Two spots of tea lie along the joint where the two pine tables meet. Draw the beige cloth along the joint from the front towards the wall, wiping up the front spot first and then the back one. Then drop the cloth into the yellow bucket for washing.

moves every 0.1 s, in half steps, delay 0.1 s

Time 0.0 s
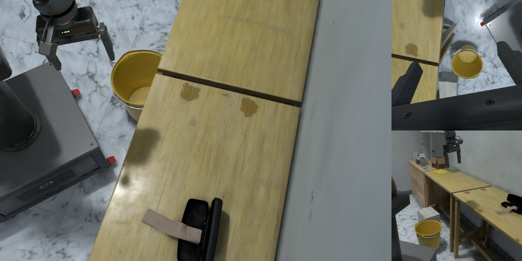C566 R439683374511599489402509483110e353570408

hold
R502500496
R509504486496498498500
R521510470494494495500
R537518451490490493500
R549526431486486489500
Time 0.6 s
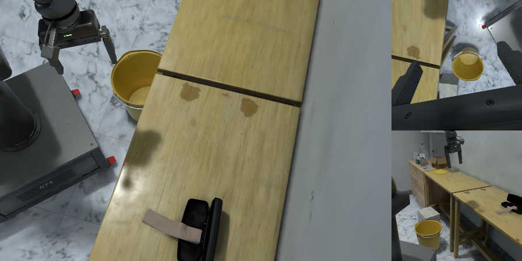C566 R442684371513598487402510481110e356570407

R558532413480482486500
R566536396477478484500
R570544387474474485500
R570550378472472484500
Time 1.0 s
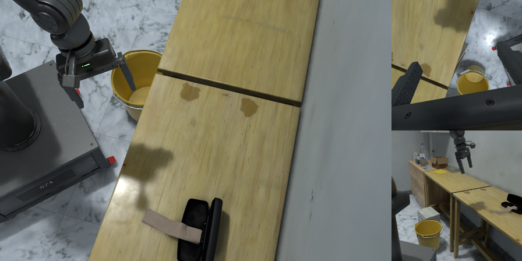C566 R454690353524594476407516467110e368574400

R568554377469468485500
R563558379469464485500
R557560387469462485500
R548562397471462486500
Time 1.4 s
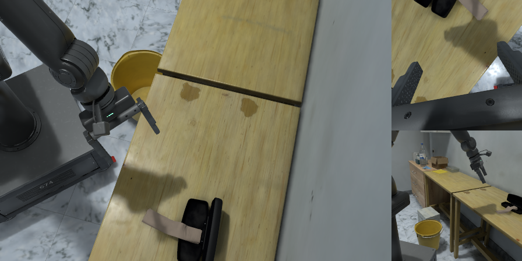C566 R469702328540585465419515443110e384583387

R541564411472462489500
R530564424474464490500
R523560438478468490500
R515552452482472491500
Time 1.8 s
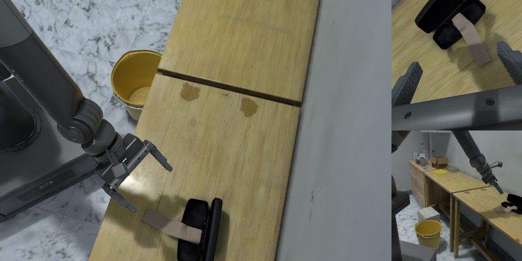C566 R478716308557573463439507421110e396596373

R508544464486476493500
R505534476489480495500
R501524485493488497500
R501512494497494496500
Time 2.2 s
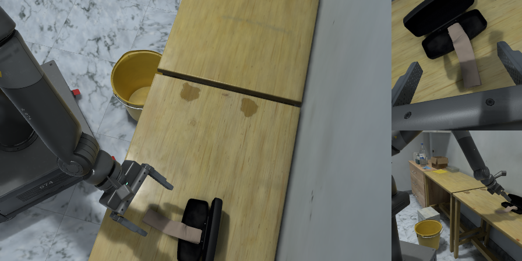C566 R480726300567567467455501411110e401606364

R501504498
hold
hold
hold
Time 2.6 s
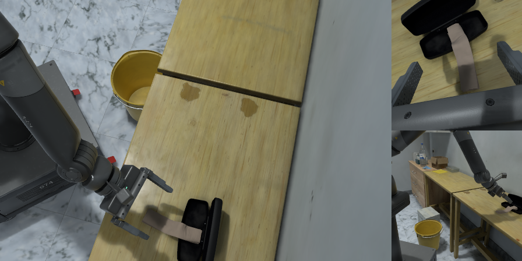C566 R480727299569565468457500410110e402608363

R504508497500500500489
R507518495500500500460
R514534489500500500460
R518544486498500499460
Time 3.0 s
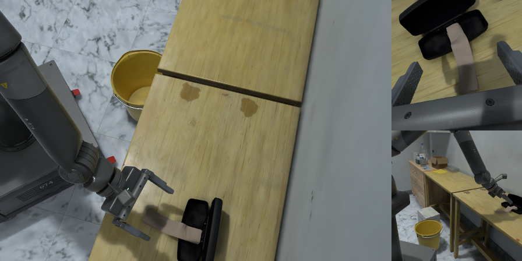C566 R481729298569565468457500410110e403609362

R518550486
R516546490500502500460
R512544493500502500460
R510540494
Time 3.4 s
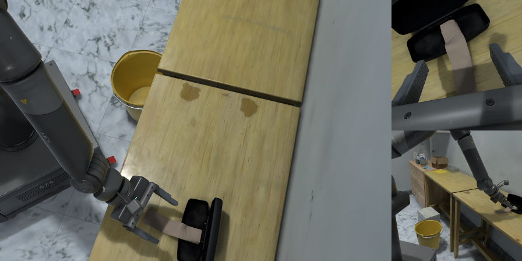C566 R485739295568565467457500410086e409618360

R507532495
R505522498
R503512499
R500504500
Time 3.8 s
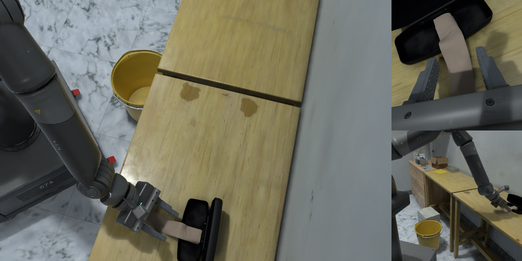C566 R486746294569565467457500410055e413625359

hold
hold
R500500500
R500504500
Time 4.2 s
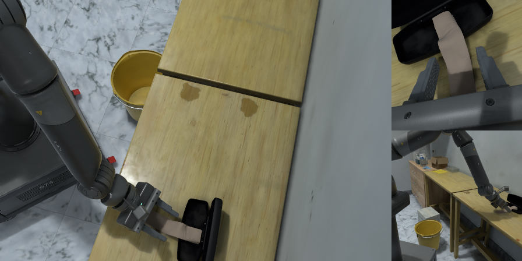C566 R486747294569565467457500410055e414625359

R500508500
R500508500
R500508500
R500508500
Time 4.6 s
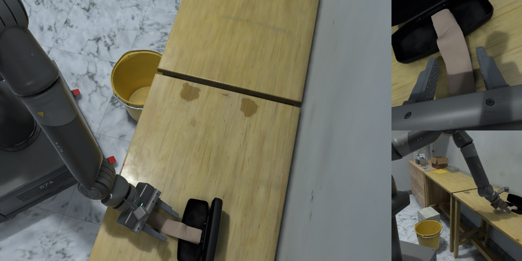C566 R486748294569565467457500410055e414626358

R500508500
R500510500
R500500500
hold
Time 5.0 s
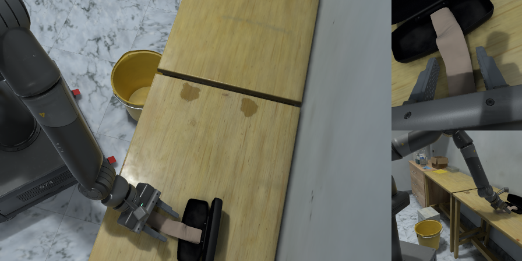C566 R486749294569564467457500410055e415627359

hold
hold
hold
hold
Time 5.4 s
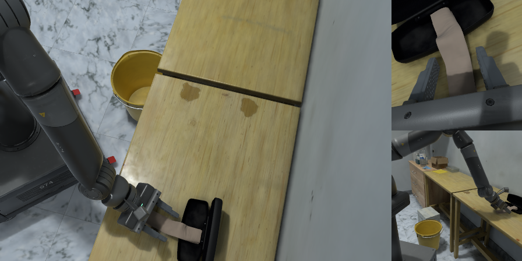C566 R487749294569565467456500410055e415627359

R500500500500500500460
R500500500500500500460
R500500500500500500460
hold
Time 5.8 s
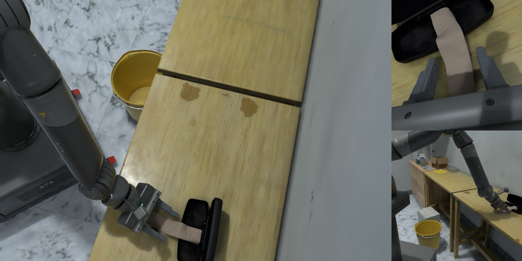C566 R487749294569565467456500410055e415627359

hold
R500500500500500500460
R500500500500500500460
hold
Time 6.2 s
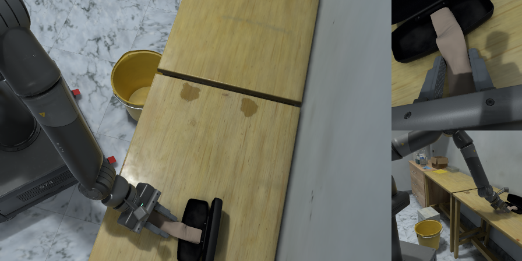C566 R486749294569565467456500410031e415627359

hold
hold
hold
hold
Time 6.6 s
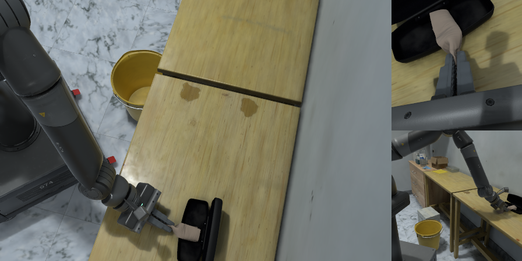C566 R487749295569565467457500410003e415627359

hold
hold
R498488499
R497474501
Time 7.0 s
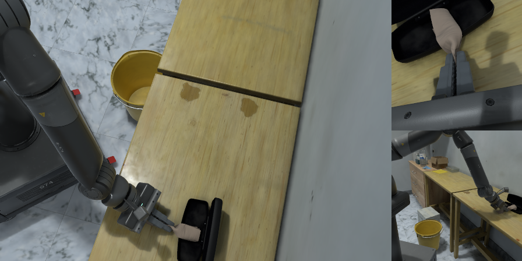C566 R487749295569565467457500410003e415627359

R494450504
R491432509
R488418525e463428526
R486416547e461422539
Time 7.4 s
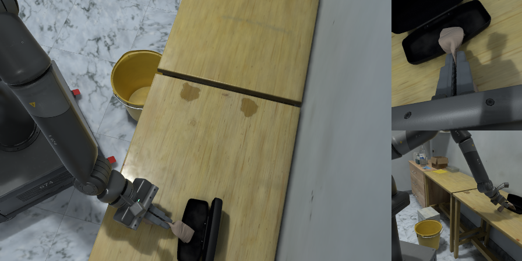C566 R485739295569565467456500410003e411619361

R487436572501498503500
R490464593
R491488605501500503500
R492500607501500503500
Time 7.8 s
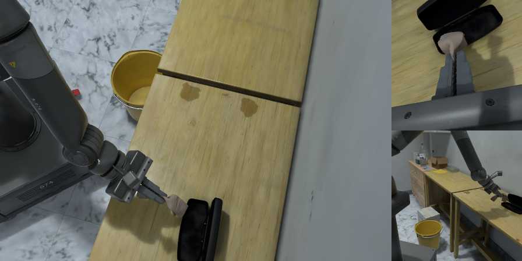C566 R482726310568565468457500410003e406605372

R494508608e523486589
R493510606501500503500e523490589
R495508607e522492597
R493506606501500503500e518496600
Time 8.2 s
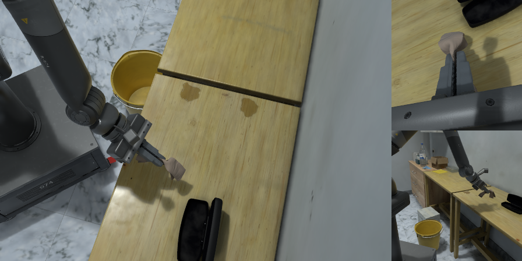C566 R481727333567567468457500410003e410601391

R494508608
R494510608501498503500e507500597
R494510608e502502601
R492508607501500503500
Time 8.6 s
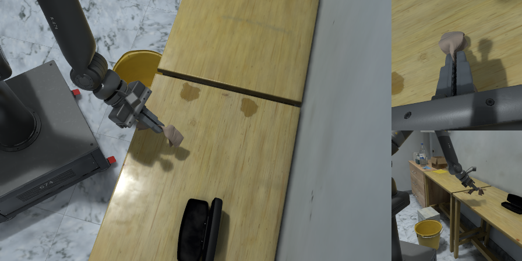C566 R479729356566568469458500409003e413600412

R493508606
R494508604501500503500e485506595
R494508595e485510595
R497504581e482508578
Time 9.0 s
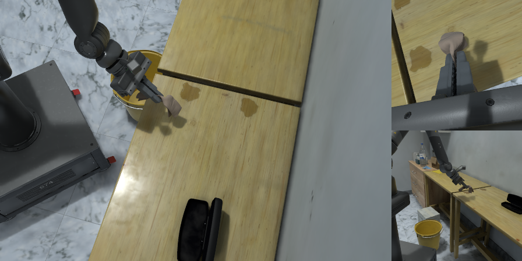C566 R477731380565569469458500409003e411600433

R497504556e486506551
R499504535e491502529
R499502515502498501500e497500512
Re498500504
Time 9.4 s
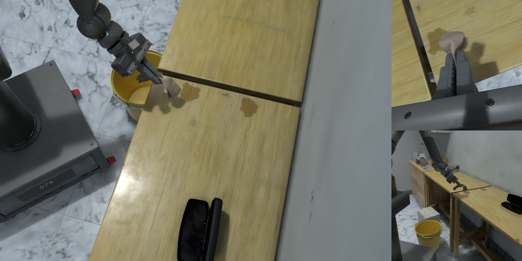C566 R477732393565570469458500409003e408602445

hold
hold
hold
hold
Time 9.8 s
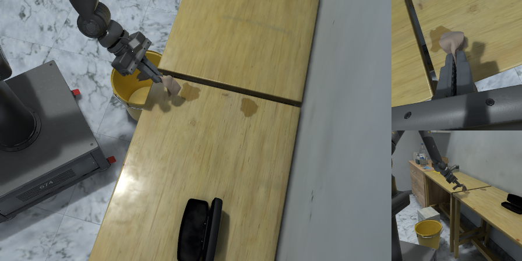C566 R477732393565570471459500409003e408602446

hold
hold
hold
hold
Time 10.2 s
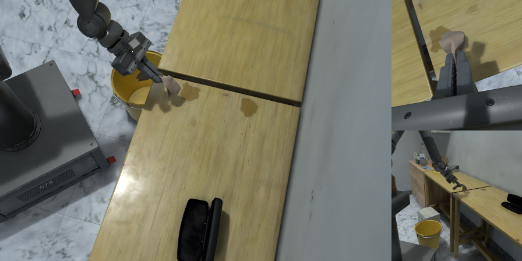C566 R477732393565570471459500409003e408602446

hold
hold
hold
R504508502
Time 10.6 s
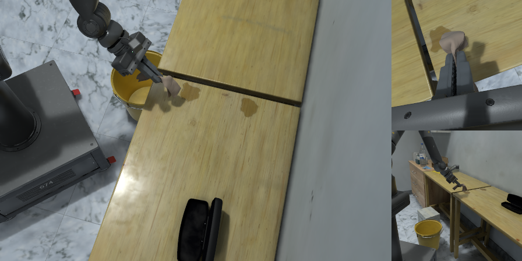C566 R477732393565570471459500409003e408602446

R505520503
R511534505e524530510
R514544507500502500500e531540513
R515550510e533546514
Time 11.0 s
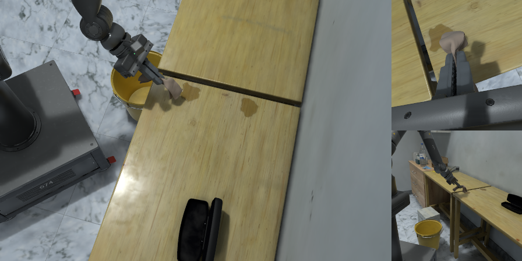C566 R478736394565570471459500409003e411606447

R515550510e531546515
R519542511e526542515
R521534517e518534518
R525518521e506522519
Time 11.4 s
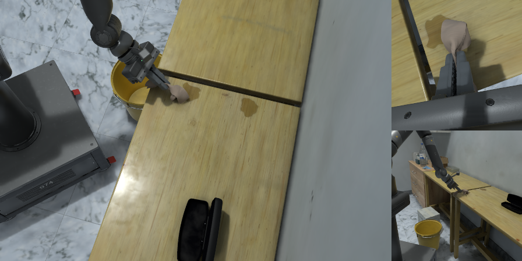C566 R482746396565570470458500409003e418615450

R526504524498500499500e499512520
R524500520e496508518
R519500516
R515498510
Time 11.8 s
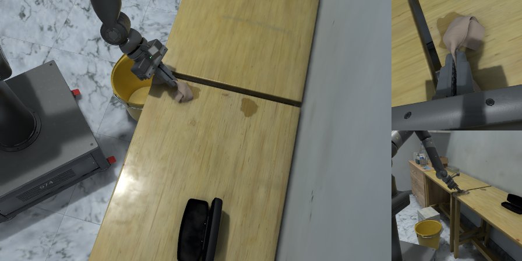C566 R487749400565570470458500409003e418619454

R514498503
R512500493
R509500486
R507500481
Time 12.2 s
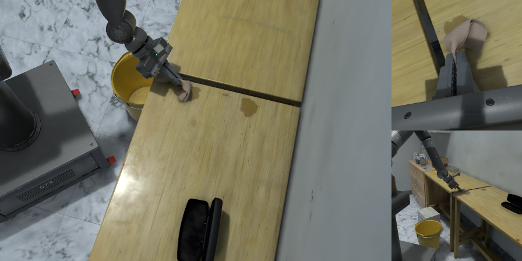C566 R490749401565570469458500409003e419620455

R507500477499500497500
R509500478
R509498482
R511498492
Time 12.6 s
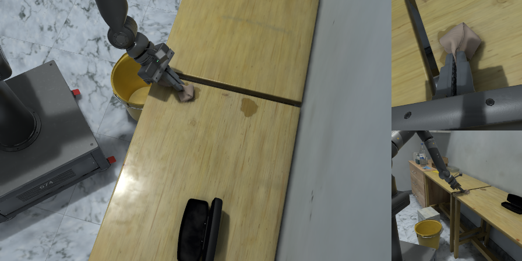C566 R492749397566569469458500409003e421621451

R513500500
R516500508
R516500512
R517498515
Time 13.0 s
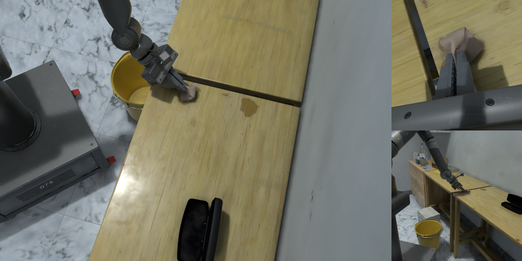C566 R495749396566569469458500409003e421622451

R517498515
R517500511498500499500
R516500503
R512500493e506502487
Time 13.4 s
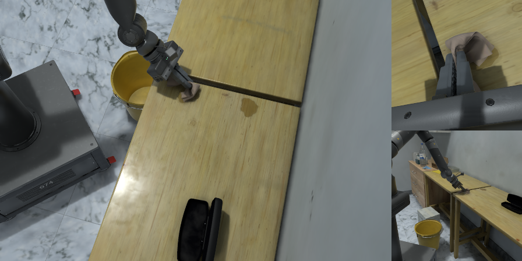C566 R498748399566568469458499409003e421623454

R510498485501500498500
R508498479
R506500478
R508500479
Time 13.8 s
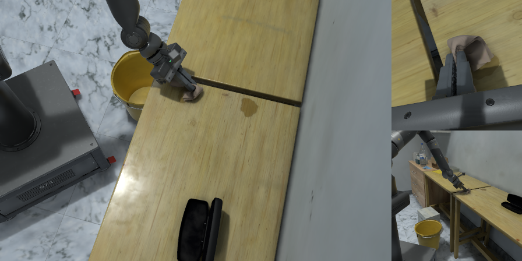C566 R501748397567568469458500409003e423623451

R508500484
R512500490
R514500498498500499500
R516498508
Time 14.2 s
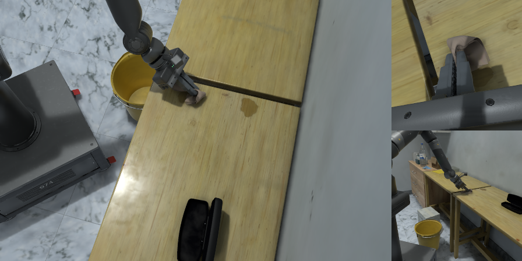C566 R503749393567568469458500409003e424624447

R515498514
R517500515
R520500514
R517500511501500498500
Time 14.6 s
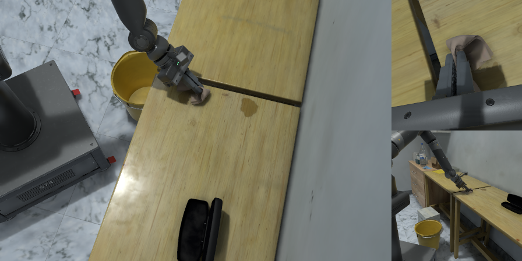C566 R506748395567567468458499409003e424626450

R513500504
R512500494
R510498485498500499500
R508498479
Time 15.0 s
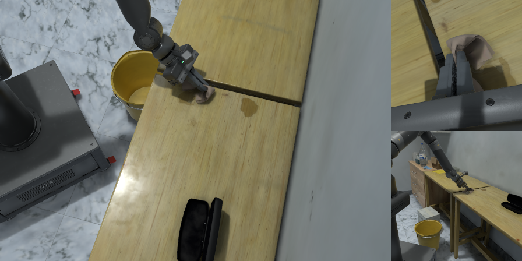C566 R509749396567567469458500409003e425627450

R507498477
R509500478
R511500483
R511500492
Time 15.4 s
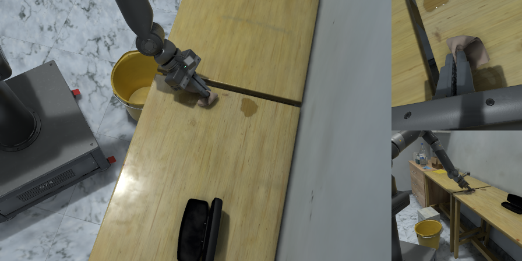C566 R511748392568566468458499409003e427628447

R512498499
R516498508
R518500513499500497500e502506505
R517502515e501508507
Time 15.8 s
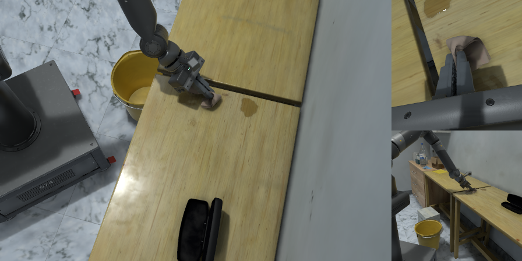C566 R514748391568566468458500409003e427629446

R517500515e502510510
R517498511e500508509
R514498503
R512500494
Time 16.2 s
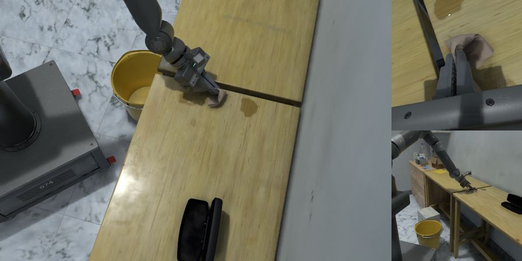C566 R518748394568566468458500409003e428631448

R509500486
R507500481
R508500479
R511500487499500497500
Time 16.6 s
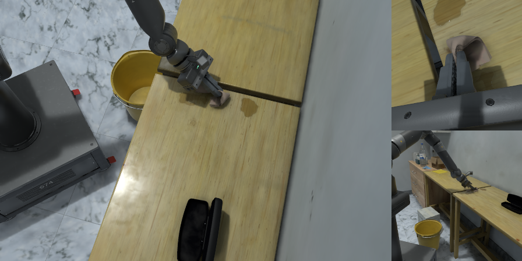C566 R520748392568566468458500409003e429631446

R511496492
R506488496500500500500
R501478498
R499470502
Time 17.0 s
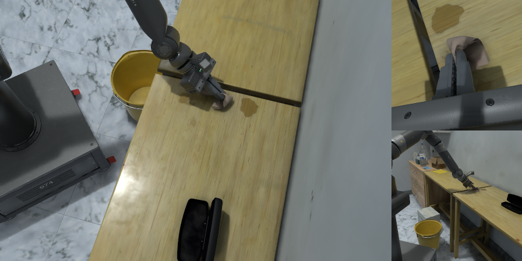C566 R522747389569565468458500409003e429631444

R498466504
R492458503501500503500
R480450504
R462450504501500503500
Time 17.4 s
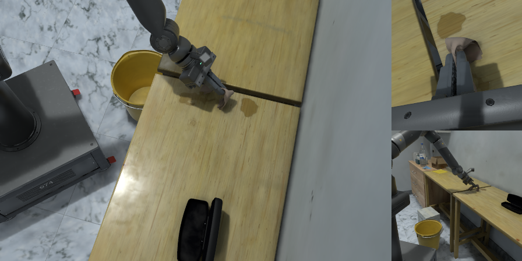C566 R521740390568566468458500409003e426625444

R444456506501500503500
R421476502503500504500e463444493
R404498500502500505500e469454491
R396512499
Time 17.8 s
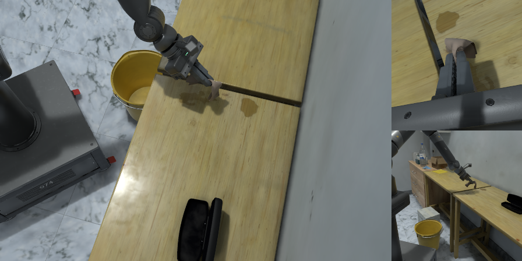C566 R509732391567567469458500409003e419613444

R396516499501500503500
R406516497503500504500
R421512497
R445510498501500503500
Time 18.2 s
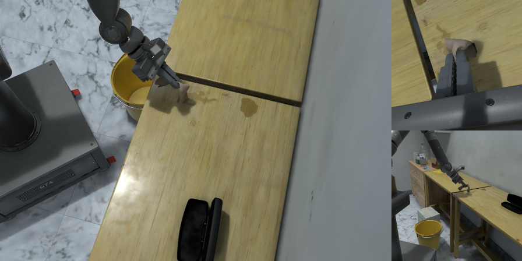C566 R488734390565569470458500409003e414607443

R467506500
R485502499
hold
hold
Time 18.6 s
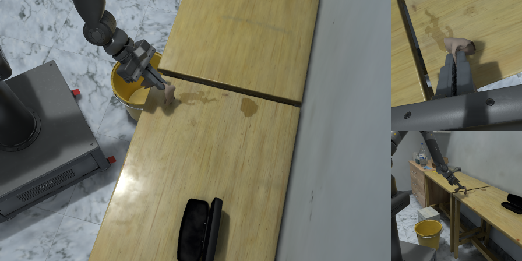C566 R479736390565570470458500409003e412606444

hold
hold
hold
hold
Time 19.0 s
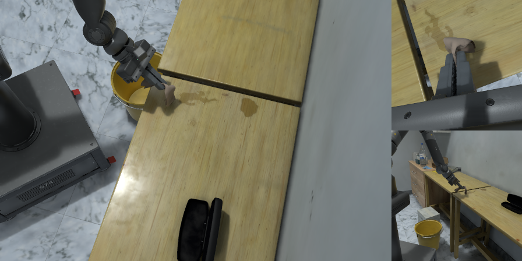C566 R479736390565570470458500409003e412606444

hold
hold
hold
hold
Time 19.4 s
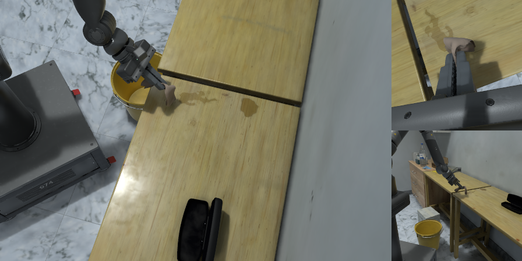C566 R479736390565570470458500409003e412606444

R502510501
R504524500e518518495
R507540499
R511548501
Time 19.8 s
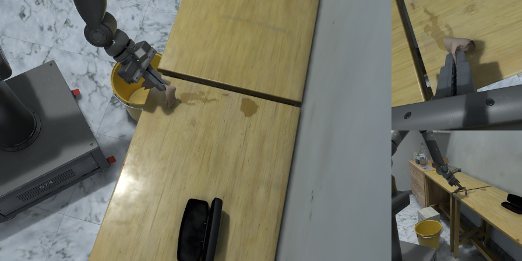C566 R480738390565570470458500409003e414608444

R513548506
R517540511
R522524519
R525508526
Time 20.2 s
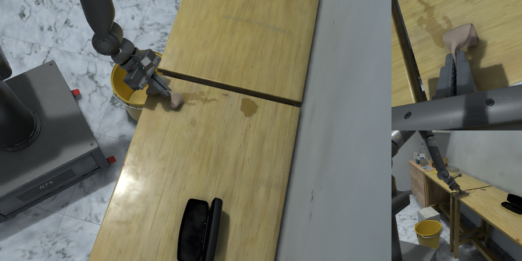C566 R483748391565570470458500409003e421617445

R526500528
R524500527
R520500519
R518500509499500497500e503506504
